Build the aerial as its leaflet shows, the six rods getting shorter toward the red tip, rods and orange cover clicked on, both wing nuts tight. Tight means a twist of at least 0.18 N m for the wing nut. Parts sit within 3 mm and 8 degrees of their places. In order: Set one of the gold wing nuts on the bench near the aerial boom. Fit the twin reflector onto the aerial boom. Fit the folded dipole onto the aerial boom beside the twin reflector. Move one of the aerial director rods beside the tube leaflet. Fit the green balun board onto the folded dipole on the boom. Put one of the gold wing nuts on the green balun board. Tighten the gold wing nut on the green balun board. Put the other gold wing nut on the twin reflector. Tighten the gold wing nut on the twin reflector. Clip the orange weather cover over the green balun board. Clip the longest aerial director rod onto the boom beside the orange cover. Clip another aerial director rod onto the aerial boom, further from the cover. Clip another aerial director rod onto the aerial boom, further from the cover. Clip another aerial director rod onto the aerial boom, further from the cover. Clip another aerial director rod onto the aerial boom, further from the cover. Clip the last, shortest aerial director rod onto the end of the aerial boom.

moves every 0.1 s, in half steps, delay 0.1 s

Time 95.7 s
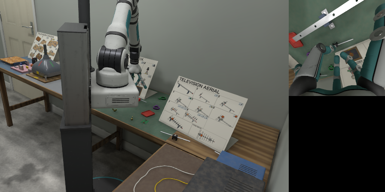C524 R489637611500600500544500590019t500482647i612463629m510514646r489514647l387463629e478497545

Rt500496501m502503501r498503501
Rt500479506m512517506r488517506
Rt500454506m528538506r473538506
Rt500444501m536549501r464549501
Rt500449495m532545495r468544495
Rt500468493m520528493
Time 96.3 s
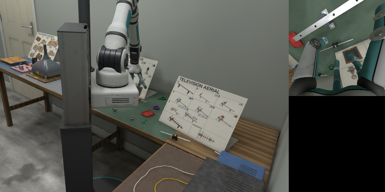C524 R489637611500600500544500590097t500442654i612463629m533545654r467545654l387463629e478497545

hold
hold
hold
R510488488500496500500t500507500m499499499r501499499
R520478481500490500500t500513500m497496500r503496499
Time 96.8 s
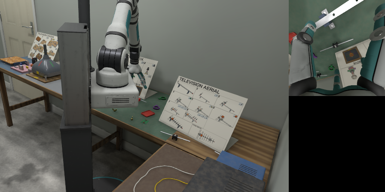C524 R489637611500600500544500590158t500410647i612463629m553572647r448572647l387463629e478497545

R526480475500488500500t500512500m495493500r505494500
R529486473500488500500t500509500m494492500r505492500
R531490474500488500500t500506500m494491500r506492500
R531492472500488500500t500505500m494491500r506491500
R531494472500486500500t500504500m494491500r506492500
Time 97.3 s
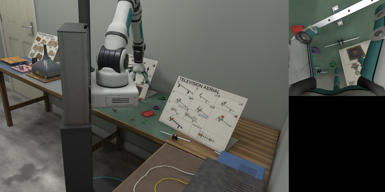C524 R497633604500600500533500594135t500426647i612463629m545562647r455562647l387463629e482493539

R531494472500484500500t500504500m493491500r506491500
R531494474500484500500t500505500m493491500r506491500
R531496472501486498500t500506500m493491500r506491500
R531498472501486498500t500507500m493491500r507491500
R531496472500484500500t500508500m493491500r507491500
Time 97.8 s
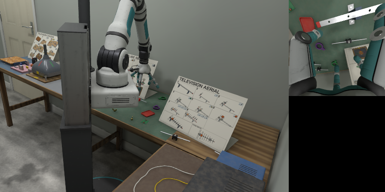C524 R506632597500600500519500598109t500434647i612463629m535548647r464549647l387463629e485490534

R529496471500486500500t500508500m493490500r507491500
R529498471500486500500t500508500m493490499r507491500
R531500472498488499500t500508500m493490495r507490496
R531502474498490499500t500509500m493490491r507490492
R523510478501492498500t500510500m493491488r507491489
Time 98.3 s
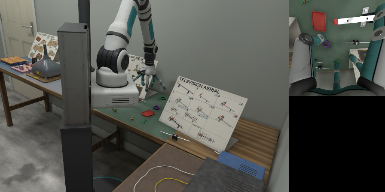C524 R515632590500600500506500600077t500446647i612463629m525534644r474535645l387463629e489489531

R515516484501494498500t500511497m498497494r505494491
R507510490500496500500t500511493m498497494
Rt500511490m499498497r502497496
Rt500511488
Rt500507497m498498499r502497498l501500501
